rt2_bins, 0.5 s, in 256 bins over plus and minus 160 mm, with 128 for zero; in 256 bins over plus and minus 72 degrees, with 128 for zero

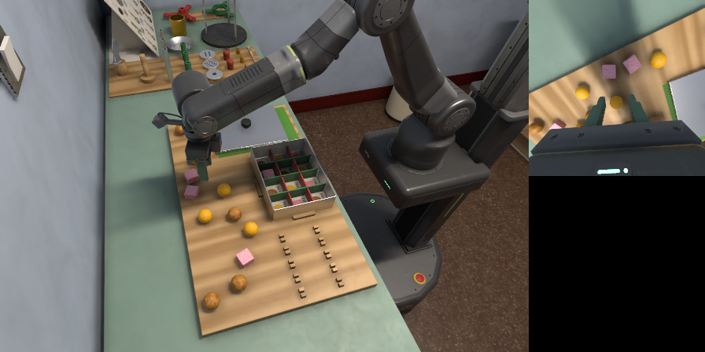R 686 -25 114, 0 0 -100, -33 -94 0, 41. Base. Camera 721 536 749, -21 -61 -77, -96 28 3

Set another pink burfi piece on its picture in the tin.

0 157 128 111 129 128 121 161 128 128 128
